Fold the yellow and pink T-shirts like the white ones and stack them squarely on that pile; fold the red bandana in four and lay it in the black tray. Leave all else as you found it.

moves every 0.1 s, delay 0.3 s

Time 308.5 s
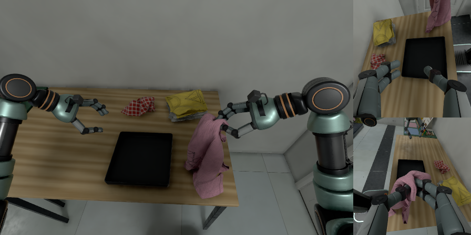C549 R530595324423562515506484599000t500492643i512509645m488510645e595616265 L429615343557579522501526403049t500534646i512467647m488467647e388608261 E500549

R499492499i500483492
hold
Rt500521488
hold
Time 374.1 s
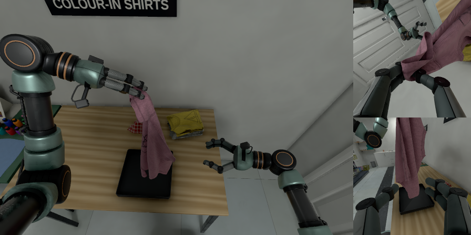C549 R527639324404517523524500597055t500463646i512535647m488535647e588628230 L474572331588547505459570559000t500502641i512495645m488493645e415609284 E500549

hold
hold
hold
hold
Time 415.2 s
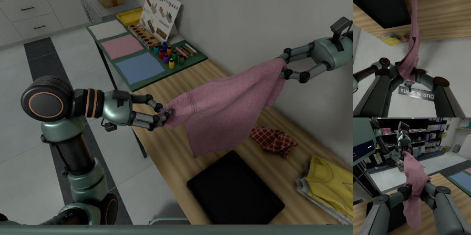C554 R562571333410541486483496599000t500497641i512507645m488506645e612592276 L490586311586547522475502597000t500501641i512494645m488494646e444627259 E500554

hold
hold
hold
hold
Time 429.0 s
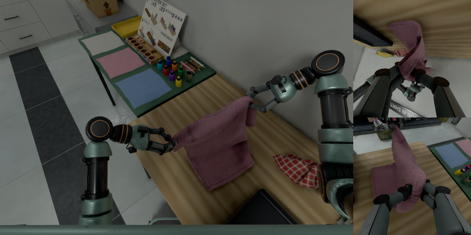C554 R562618346430571499479481596000t500497641i512507645m488506644e600607273 L493631314587549510482513598000t500501642i512494646m488494646e446631234 E500554

R493509513503506499500 L494505510499498504500
R493508512503505499500 L494505510500497504500
R494508512503505499500 L495505509500497504500
R494508512503505499500 L495505509499498504500
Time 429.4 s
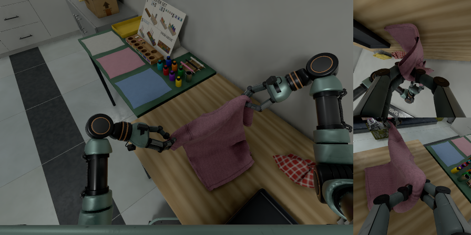C554 R561621350430571505485478596000t500497641i512507645m488506644e598608273 L492633318584553511479513597000t500501642i512494646m488494646e446631237 E500554

R494508512502504499500 L495505509499498504500
R493509512502504498500 L494505510500498504500
R493509512502504498500 L494506509500498504500
R494508511502503497500 L494506509499498504500
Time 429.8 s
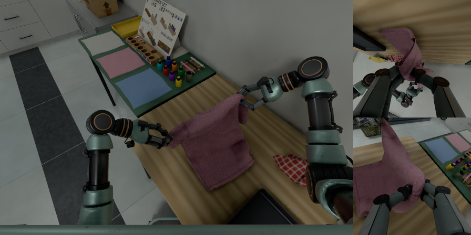C554 R558625356432572512491475596000t500497641i512507645m488506644e594610274 L490635322581557513475513596000t500501642i512494646m488494646e445631240 E500554

R494508511502503497500 L495506509499498505500
R493509511502503497500 L495506509500498505500
R493509512502502497500 L495506509500498504500
R494509512502502497500 L495506509500498504500
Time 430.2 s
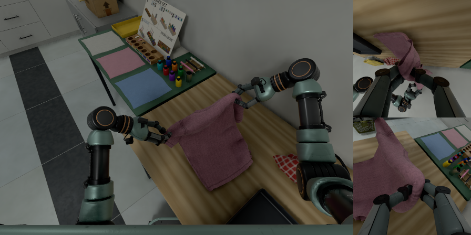C554 R556629361435574517495473596000t500497641i512507645m488506644e590612276 L487638326577562515472512595000t500501642i512494646m488494646e445631243 E500554

R494509511502502496500 L495506509499498505500
R494509511502501496500 L495506509499498505500
R493508511502501496500 L495506509500498504500
R494509511501501496500 L495507509500498504500
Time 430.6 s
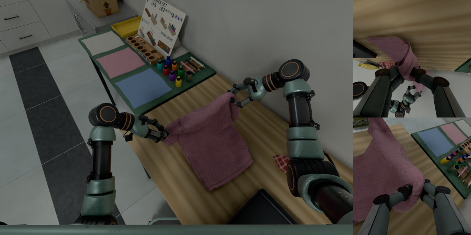C554 R554633366437575520496471596000t500497641i512507645m488506644e585612278 L486641330573566516469511595000t500501642i512494646m488494646e445630246 E500554

R493509511501500495500 L495507508499498505500
R494509512502500495500 L495506508499499505500
R494509511502500495500 L495506509500499505500
R494509511501499495500 L495507509500498505500
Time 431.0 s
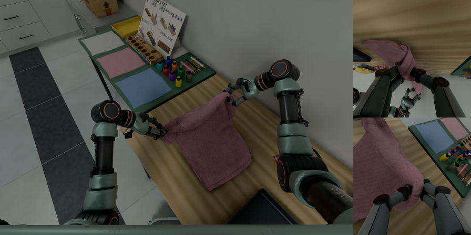C554 R551637371442578523496470595000t500497641i512507645m488506644e579612281 L484644334568571517466510594000t500501642i512494646m488494646e446630249 E500554

R494509511501499495500 L495507508500498504500
R493510510501498495500 L495508508499499504500
R493509510502498494500 L495508508499499505500
R493509511502498494500 L496508509500499505500
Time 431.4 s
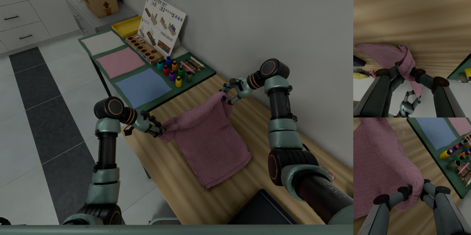C554 R549642377448582524492468594000t500497641i512507645m488506644e574611284 L481648339562576518463508593000t500501642i512494646m488494646e447629252 E500554

R494510511501497494500 L496508509500499505500
R494510510501497494500 L496508508500499505500
R494510510502497494500 L496508508500499505500
R494510510502496494500 L496508508500499505500
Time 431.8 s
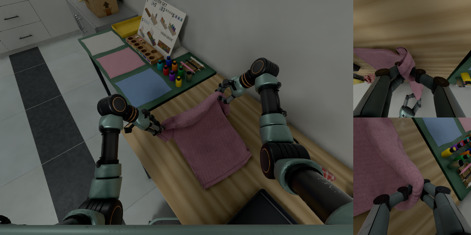C554 R546647382454586524487467594000t500497641i512507645m488506644e569609288 L480652343557580518462506592000t500501642i512494646m488494646e448628255 E500554

R494510511502496493500 L495509508500499505500
R494510510501495493500 L495509508500499505500
R493511510501495493500 L495509509500499505500
R494510510502495493500 L496509508499499505500
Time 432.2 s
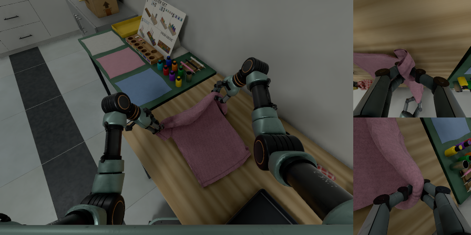C554 R544652386460589523479467592000t500497641i512507645m488506644e564605293 L478656346551584518460504592000t500501642i512494645m488494646e449627258 E500554

R494510510502494493500 L496510508499499505500
R494510510502494493500 L496510508500499505500
R494510509503494493500 L496509507500499504500
R496506504 L497505504500500503500
